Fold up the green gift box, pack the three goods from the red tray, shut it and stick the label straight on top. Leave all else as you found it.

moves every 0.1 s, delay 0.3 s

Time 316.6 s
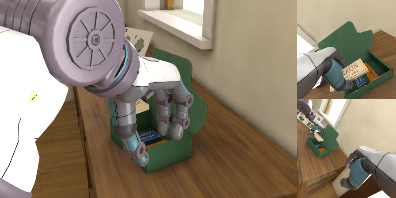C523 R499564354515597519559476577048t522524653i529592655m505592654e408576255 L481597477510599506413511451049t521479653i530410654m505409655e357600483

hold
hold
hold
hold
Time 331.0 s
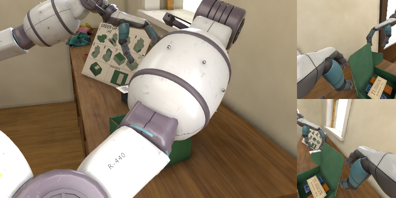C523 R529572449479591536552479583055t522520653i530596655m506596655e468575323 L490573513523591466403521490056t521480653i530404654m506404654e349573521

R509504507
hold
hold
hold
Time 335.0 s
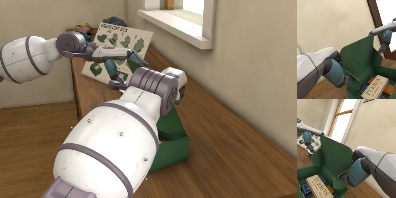C523 R510593451508582556545447572029t522534653i530584655m506582655e442594308 L483594496553583481415553494028t521466654i530417655m506418654e325591506

R489521490509500487500 L486521494508500486500t501500499
R493514494505500492500t500502500i499497499 L492515497505500491500
L497506500i500502500
Rt500502499 Lt500497500
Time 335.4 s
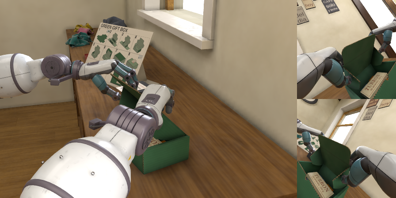C523 R504599448523572565533431564029t523533653i530583655m506582655e431596297 L478600493568572490427569501028t522466654i530417655m506418654e310595501

R501502500500500500500t500502499 Lt500492499i500505499m500501500
Lt500488497i500508498m500503499
Rt500502500 Lt501491498i500507498
Lt502496499i500505499m500502500
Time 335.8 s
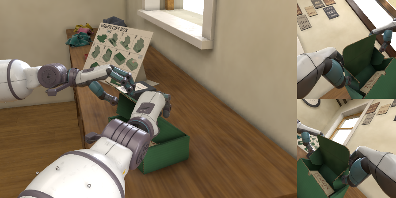C523 R503602446528567569528426561028t522533653i529582655m506582655e429595293 L476603493574567493433574504028t522466653i530417655m506418654e306594502

Lt502500501i500503500m500500501
Rt500503500 Lt502502501i500502500m500499501
Ri500499500 L496497501t501501500
L482485504t500499499i500500499m500500499
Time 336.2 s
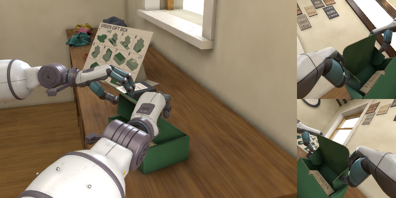C523 R503602446528567569528426561028t522533653i529582654m506582655e429595292 L476603493574567493433574504020t521461652i530418654m506421653e306594502

Ri501499500 L473473506500499501500t500499499
L478469504499496503500t500500499i500498500m500499500
L492473500499493506500t500507501i500494501m500494501
Rt501501499i500498499 L508477497498490509500t500511502i500491501m500490501e528531460
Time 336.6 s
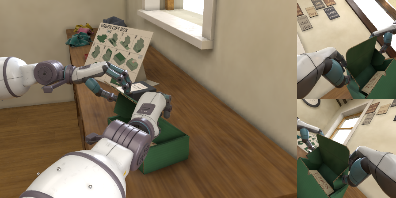C523 R503602446528567569528426561027t521535653i530582655m506582655e429595292 L471599494574567493433574504021t521462652i530419654m506420653e303593502

L519479496498488511500t500514501i500489500m500488500e545528464
L523480495498486512500t500513501i500489500m500488501e556524464
Rt501500500 L522479495498486512500t500513500i500489500m500489500e561519465
L522478493498486512500t500512500i500489500m500489500e564512470
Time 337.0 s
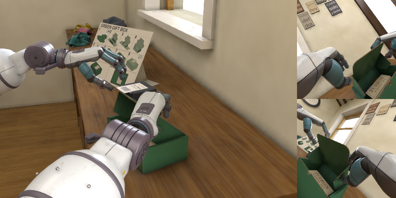C523 R503602446528567569528426561027t521535653i530583655m506582655e429595292 L469588494567574499426567495037t521469653i530411655m506413654e304601491

L523479493498486512500t500512500i500489500m500489500
Ri499497500 L523479493498486513500t500511500i500489500m500489500
L523479493498486513500t501511500i500489500m500489500e563488499
Rt501500501 L524478493499486512500t501511500i500490500m500489500e559479513
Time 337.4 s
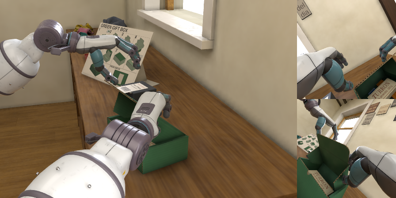C523 R503602446528567569528426561028t521534653i530583654m506582655e429595292 L478580492553585508418553478067t521485653i530397655m506398654e328608478

L522481491499488511500e553475519
Rt502500501i500497499 L518491482499491509500i500498500e538476521
Rt502500500 L513502472499494506500e523482517
L508512463500497503500e510489514
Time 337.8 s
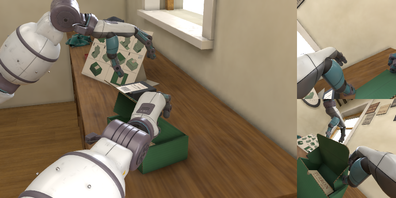C523 R503602446528567569528426561028t521534653i529582655m506582655e429595292 L487572490535593514417538460096t522500653i530383655m506384655e353604476

L504517463e502496507
L502512478e500500501
Le500500499
Ri501498500
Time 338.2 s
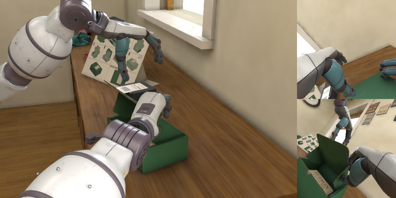C523 R503602446528567569528426561028t521534653i529582654m506582655e429595292 L491575477527595516418531453099t522502653i530382655m506382655e365597483

hold
hold
hold
Rt502501500i500499500 L499499499
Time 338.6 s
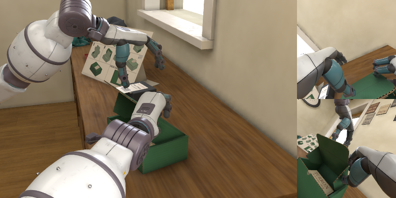C523 R503602446528567569528426561028t521533653i530582655m506582655e429595292 L491577474527595516417531453100t522502653i530382655m506382655e365597484

L499498499
Ri500499499
hold
Rt501502499i499499499
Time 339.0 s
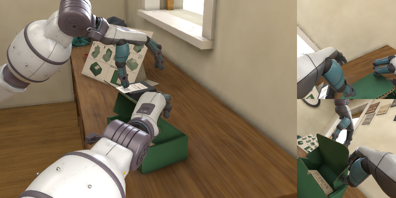C523 R503602446528567569528426561028t521533653i530582655m506582655e429595292 L491576473527595515417531453100t522502653i530382655m506382655e365597483

hold
R499493496t501498500i499501500m499503500 L496504498
R498476486t501493500i500506500m499507500 L488514494
R499466481499500500500t501488500i500510500m500509500 L484518493500499500500
R502471489495498500500t500490500i500509500m500508500 L489512495
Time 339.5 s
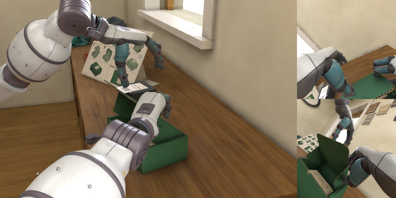C523 R503602446528567569528426561028t521534653i529583654m506582655e429595292 L491576473527595515417531453100t522502653i530382655m506382655e365597483

R506486502490495502500t499495500 Lt499502500
R511498515487493503500
R513506522485492503500 L500505500t499503499
R512507523484492503500 L494511497t499502499
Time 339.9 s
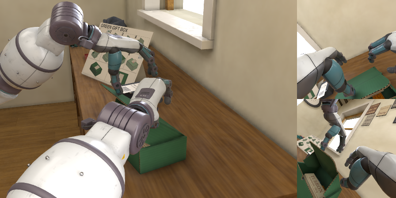C523 R503590441527570566527429565049t522523653i529592654m506592655e430592288 L486581471527595516418531452098t522500654i530382655m506382655e359600482

R511505523483492503500 L489515494
R511505523483492503500 L488518494
R512505523484492503500 L490519494t500503500e482506499
R512507523484493504500 L491520495
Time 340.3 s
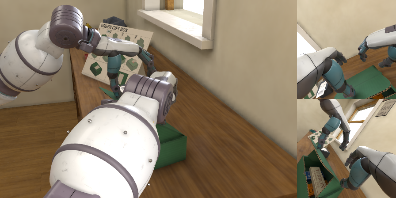C523 R508594449517584551521447582051t522522653i529593654m506593655e448584296 L485584470526595515418531452099t521501653i530382655m506382655e357601481

R512506524484493503500 L492520496
R511507524484492503500 L492521496
R511506524484492503500 L493521496
R512507524483492503500 L494521496
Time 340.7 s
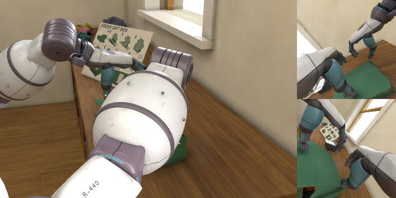C523 R512597458508595530514469594051t522522653i529593654m506593655e463577312 L481592468527595516418531452100t521502653i530382655m506382655e350604480

R510508524485491502500 L495522497
R505510523490489501500 L495523498
R500513523494486500500 L496522498e486503499
R497515523498484500500 L497519498e489502500
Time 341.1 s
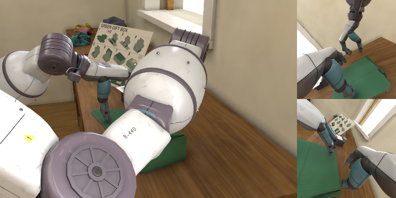C523 R517600467501600508502492600051t522522653i529593654m506593655e474570332 L478601466527595516418531452100t521503653i530382655m506382655e344606478

R496516524500482500500 L498517499e491502499
R495518523500482500500 L500517500e492502498
R495517521500484500500 L501515501501500499500t500501500e493502498
R496519515500488500500 L502514501502500497500e491502498
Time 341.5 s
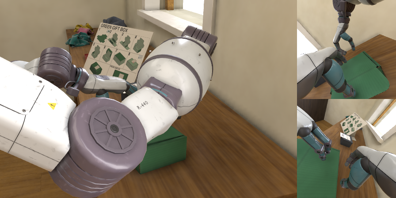C523 R517606477500600500481500598051t522522653i529593654m506593655e477565350 L476610465527595516418531452101t521503653i530382655m506382655e338608477

R496524508500493499500 L502513501502500496500t500500499
R497526503500497499500 L501508501t501499500
R497525499 L501506501502500496500
R497520497 L502507502505500492500t501500500
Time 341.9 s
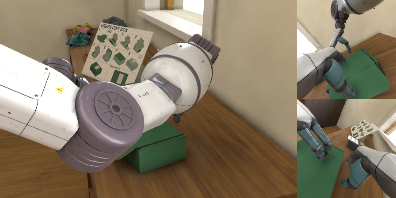C523 R515614484500600500460500592051t522522653i529593654m506593655e476564363 L477615465528595517418533453101t521504653i530382655m506382655e335608476

R496513498 L504509503507500488500
L506508503507500488500
R500501500 L508508504506500490500
Ri501500501 L510508506504500493500t501498501
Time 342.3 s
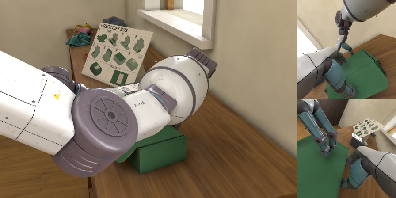C523 R513624484500600500459500591051t522522653i529593654m506593655e473567365 L477617466535591520421541454100t522503653i530382655m506382655e332609475

L511509507503500494500t501496501
L511509508
L510510508503499495500t502492502
Rt502500501i502498500 Lt503491502
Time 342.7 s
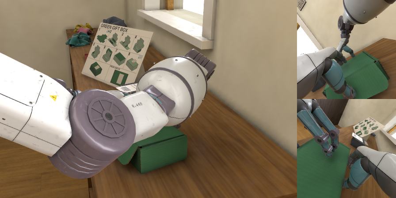C523 R513624484501600500459500591051t520523653i529594655m506593655e473568365 L480617467544586525425550457105t520507652i530382655m506382655e328610473

R499503500 L504511505502499497500t503489503
L496511501500500500500t504487503e493501501
Rt503501500i502498499 L488509496499500503500t504488503e491501502
L482503492498499504500t504492501e490501500
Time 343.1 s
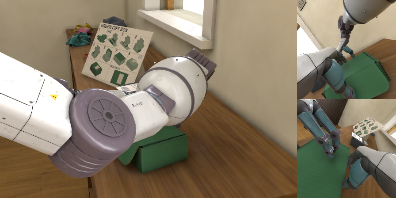C523 R513624484500600500460500591051t520522653i529594655m506593655e473567365 L481617467544586525425550457106t520508652i530382655m506382655e329610473

Rt503501500i502498499 L480492489497499505500
Ri501499500 L481484489496500506500t501499500
Rt502500500 L485481491496500507500t500502500
Rt501500500 L493479496496500508500t499504499
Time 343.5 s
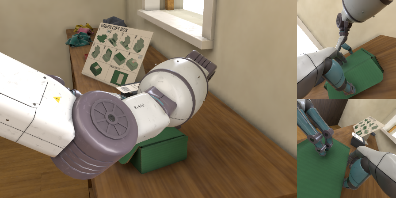C523 R513625484500600500459500591050t521523653i530593654m506593655e473568365 L475619465537590521422543455094t523497655i530382655m506382655e327610474

L499481500496500507500t498506499
Rt500499500i499500501 L501488501498500504500t498505499
Rt499500500i499501501 L500497500
Ri499501500 Lt499502500
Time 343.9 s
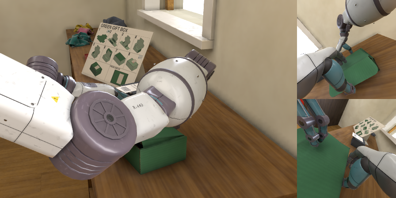C523 R513624484500600500459500591049t523523654i531592654m506593655e473568364 L469611461527595515418531452095t523498654i530382655m506382655e330610474

Rt499500500
hold
hold
R500500500
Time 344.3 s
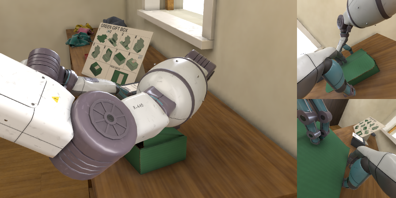C523 R513624484500600500459500591050t522523653i530593655m506593655e473568364 L469609461525596514417528452099t522502653i530382655m506382655e333610474

hold
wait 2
L503499501496501507500
L505497503492501514500e531493506
L507494504490501517500e540490507
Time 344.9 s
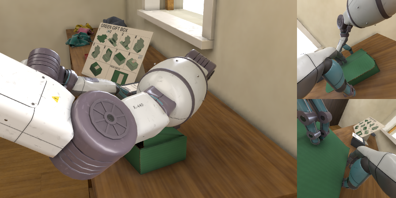C523 R513624484500600500459500591050t522523653i530593655m506593655e473568364 L469609461525596514417528452100t521502654i530382655m506382655e333610474

L508494504491501516500
L507496503494501511500
L506498503497500505500
L503501502501500499500
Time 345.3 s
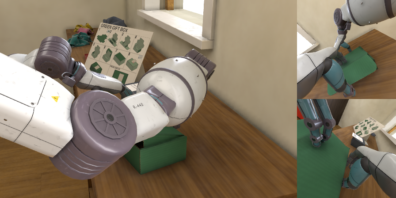C523 R513624484500600500459500591050t522523653i530593655m506593655e473568364 L470608462510599505414511451100t521502654i530382655m506381654e343607476

L502502502503500495500
L501503501504500493500
L502501501504500493500
L503500501503500494500
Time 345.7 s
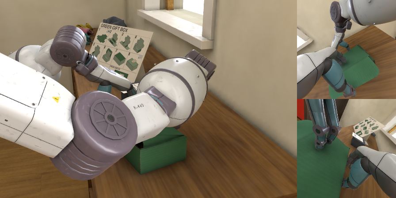C523 R513624484500600500459500591050t522523653i530593655m506593655e473568364 L472607463501600501413501451100t521502654i530382655m506381654e350605477

L504500502502500495500
L505501503502500496500
L506500504502500496500t500498500
L507500504502500497500
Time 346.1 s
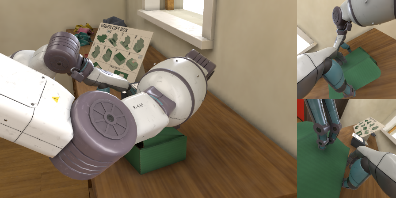C523 R513624484500600500459500591050t522523653i530593655m506593655e473568364 L473608464510599506413511452101t521503653i530382655m506381654e346606477

L507501504
L508502504501500498500
L508503505501500497500t500498500
L508505505
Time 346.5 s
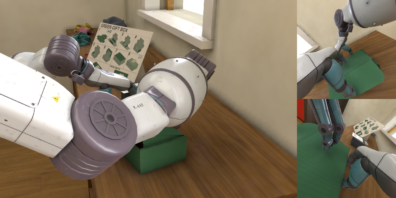C523 R513624484500600500459500591050t522523653i530593655m506593655e473568364 L476608465515599508414517452101t521503653i530382655m506381654e345607477

L507506504501500498500
L505504502t500498500
L502502501
hold
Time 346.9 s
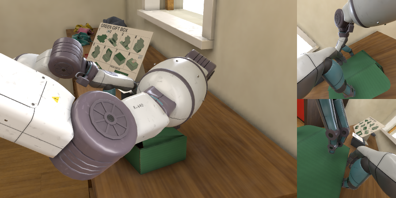C523 R513624484500600500459500591050t522523653i530593655m506593655e473568364 L479609467517598509414519452100t521502653i530382655m506381654e346606477

hold
L500502500497500506500
L500503500494500512500
L500502500492500514500
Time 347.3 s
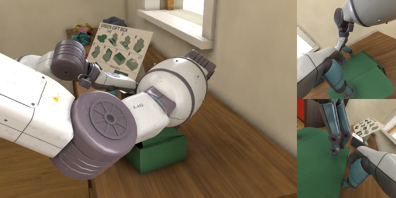C523 R513624484500600500459500591050t522523653i530593655m506593655e473568364 L481609468518598510415521452100t521502653i530382655m506381654e346606477

L498502499492500513500e522492502
L493501496495500508500t500501500
L487499493
L482500490501500499500
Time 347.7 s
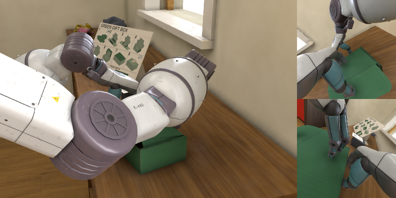C523 R513624484500600500459500591050t522523653i530593655m506593655e473568364 L480610467505600503413506451098t521501653i530382655m506381654e352605477

L480501489503500495500t500501500m500502500
L482504490506500491500m500503500
L485507492507499488500
L491509495508500486500
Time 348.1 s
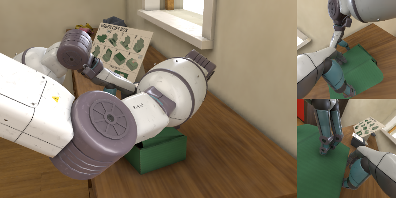C523 R513624484500600500459500591050t522523653i530593655m506593655e473568364 L474610464500600500413500451100t521502653i530382655m506380654e352605477

L496509498507500487500m500502500
L499506499505500491500
L500503500
hold
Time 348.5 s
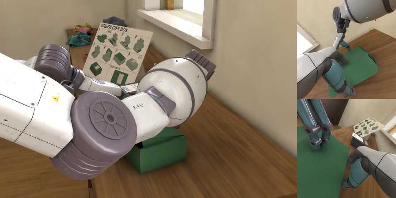C523 R513624484500600500459500591050t522523653i530593655m506593655e473568364 L470613462518598510415520452100t521502653i530382655m506382654e338609475

Lm500499500
hold
L501500501
L503499502500500499500m500499501
L504498502501500498500
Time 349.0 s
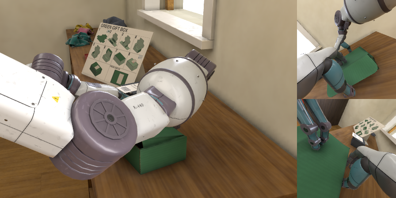C523 R513624484500600500459500591050t522523653i530593655m506593655e473568364 L470614462523596513416527453100t521502653i530382655m506383654e332610474

L504497502502500496500e498498504
L505497503503501495500m500501500
L506497504503501495500
L507498504502500496500
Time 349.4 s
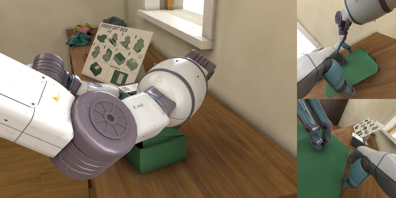C523 R513624484500600500459500591050t522523653i530593655m506593655e473568364 L471613462525596514417529453100t521502653i530382655m506381655e333610475

L509497505502499497500
L512498506501500498500t500498501
L513499507t500497501
L514500508499500502500t501495502
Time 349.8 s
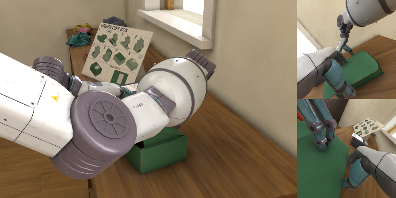C523 R513624484500600500459500591050t521523653i530593655m506593655e473568364 L474612464531593517418536454102t521504653i530382655m506382655e332609476

L515501509498500504500t501492502
Rt501499500 L516502509497500505500t501490502i500502500m500501500
Rt502499500 L515505509496500507500t500484503i500507501m500504500
L514506508496500507500t500478503i499513502m500508500
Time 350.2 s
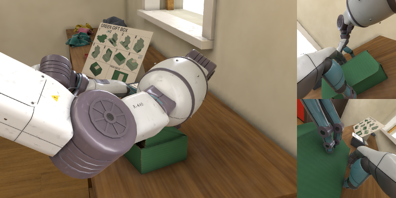C523 R513624484500600500459500591050t520523653i529593655m506593655e473568365 L479611467531594517418535455109t521510652i530381655m506381655e335608476

L512507507496500507500t500476502i499516502m500510500
L509508505496500508500t500483502i500514502e517495504
Rt503499500 L506509504496500507500t500491501i500510501m500504501e515495504
Lt500497500i500506501m500502501e510497502
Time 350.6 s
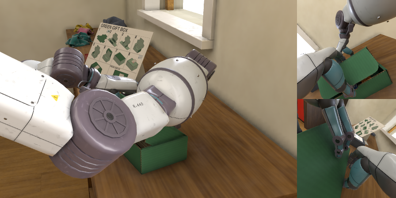C523 R513624484500600500459500591050t520523653i529593655m506593655e473568365 L484610470526596514416529454099t521501654i530381654m506381654e343606478

L501509501497499505500t499500500i500504501m500501501
Lt500501500i501503501m500501501
Lt500501500i501503501m500501501
Li500503501
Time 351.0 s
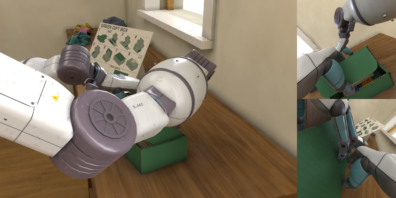C523 R513624484500600500459500591050t521523653i530593655m506593655e473568365 L486611471523596513416527453094t521497654i529382654m506382654e347605479

Ri501501500 L500505501498500504500t500497501i500506501m500503501
Rt502499500 Lt500493501i500509501m500505501
Lt500489501i500511501m500507500
L503506502t500484501i500513501m500508500
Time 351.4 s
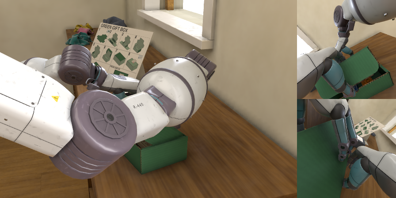C523 R513624484500600500459500591050t521523653i530593655m506593655e473568365 L486611471522597512416525453102t521503653i530380655m506380654e347605479

L507506504498500504500t500487501
L510508505497500507500t500494501i500507501m500503501
L511511506495499509500t500499500i500503501m500500501
L508509504t500502500i500501501m500499501
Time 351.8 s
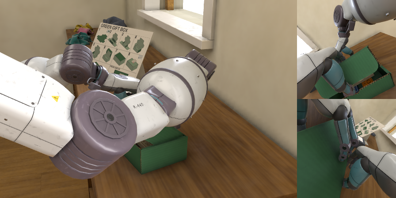C523 R513624484500600500459500591050t522523653i530593655m506593655e473568365 L487611471522597512415525453093t521498654i530384655m506384654e348605479

L503505502498500504500t500502500i500501501m500499501
Rt501499500 L495502498501500499500t501502500i500499500m500498500
Ri499499500 L486498493503500494500t501501500
L480494490504500492500t501499500i500502500m500501500
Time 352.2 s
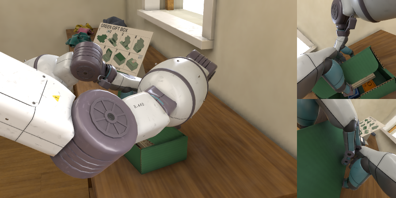C523 R513625484499600499459500591051t522522653i531594655m506593655e473568365 L491613473516598509415519451095t520499654i530384655m506384655e353603479

L478491488505500492500t500496501i500506501m500504500e472507499
Rt499501500 L479493488503500495500i500506501m500502500
L481496489i500505500
L485499491499500501500t500496500i500506500m500502500
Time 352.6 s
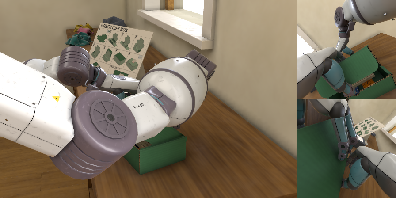C523 R513624484500600500459500591051t523522653i530593654m506593655e473568365 L485611470525596514417529453097t521500654i530383655m506382655e346606478

Rt499500500 L488500493498500504500t500494501i500507501m500503500
L489499494t500494500
L489498494t500497500i500504501m500502500
L491497495499500502500t500498500i500503500m500501500
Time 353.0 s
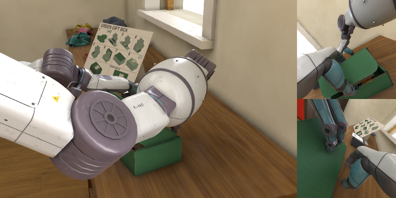C523 R513624484500600500459500591050t522523653i530593654m506593655e473568364 L478609466528595516418532453096t521500654i530384655m506383655e339608477

L493495496498500504500t500499500
L496496498498500504500t499500500i500502500
L499499499i500501500m501500500
Lt500501500i500501500
